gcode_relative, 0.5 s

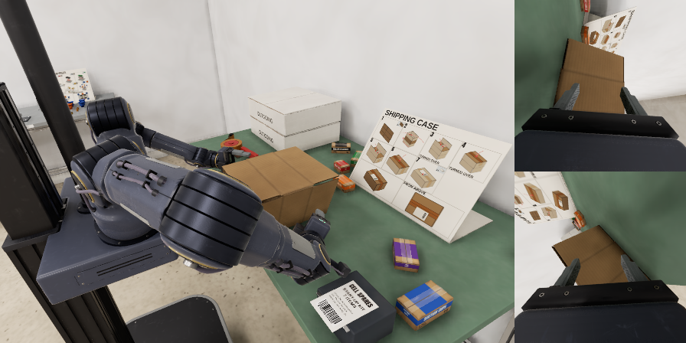R 477 -258 102, 54 76 -37, -57 1 -82, 77. L 479 183 98, 64 -77 0, 0 0 100, 77. Base. Camera 131 -784 621, 32 82 -48, 91 -41 -9

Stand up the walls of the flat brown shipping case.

T1 G91 G1 X1.7 Y67.9 Z3.0 A-0.5 B-9.1 C0.5 S77.0
T2 G91 G1 X4.7 Y-21.6 Z6.9
